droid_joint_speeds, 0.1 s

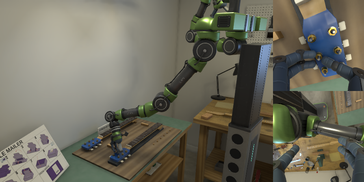R joints 14 93 114 9 104 -9, 222 -273 1747, -17 4 -98, 99 0 -17, 90, tips 0 -54 146, 12 53 147, -12 53 147. L joints 30 29 45 -27 -102 -44, 482 505 911, 2 0 -100, -96 27 -2, 10, tips 0 14 129, 12 -14 131, -12 -12 130. Torso joints 836. Base. Camera -456 1314 1672, 66 -70 -27, -72 -69 1

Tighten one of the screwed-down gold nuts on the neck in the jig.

[0.01, 0.00, 0.00, 0.00, -0.01, -0.01, 0.29, 0.000, 0.000, 0.000, 0.000, 0.000, 0.000, 0.000, 0.000, 0.000, 0.18, 0.18, -0.32, 0.81, -0.20, 1.25, 0.92, 0.000, 0.000, 0.000, 0.000, 0.000, 0.000, 0.000, 0.000, 0.000, 0.000, 0.000, 0.000, 0.00]
